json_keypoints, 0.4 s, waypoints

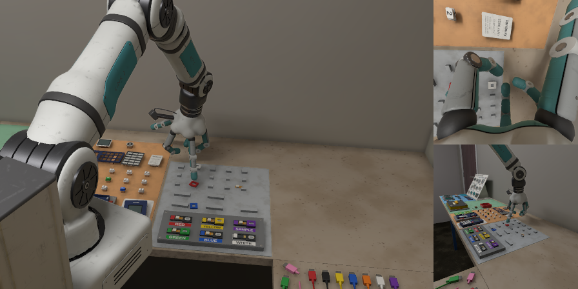R 705 136 42, 10 20 -97, 88 -47 0, 25, tips 0 -21 133, 113 -37 129, 12 17 132, -12 17 133, -111 -36 131. Base. Camera -356 -451 822, 77 35 -53, 44 -90 4
{"arm": {"points": [692.3, 112.7, 159.4, 684.7, 147.1, 42.4, 724.8, 125.7, 42.4], "thumb": [0.0, -20.7, 132.6], "index": [112.8, -36.8, 129.1], "middle": [12.4, 16.8, 132.5], "ring": [-12.1, 16.7, 132.9], "little": [-111.2, -35.9, 130.8]}, "base": [0.0, 0.0, 0.000]}

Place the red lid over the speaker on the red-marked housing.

{"arm": {"points": [612.1, 45.2, 150.5, 588.9, 47.0, 30.6, 634.3, 43.9, 30.4], "thumb": [0.0, -20.3, 132.6], "index": [113.0, -36.9, 129.0], "middle": [12.4, 16.9, 132.4], "ring": [-12.2, 16.8, 132.8], "little": [-113.4, -36.5, 128.6]}, "base": [0.0, -0.1, 0.000]}
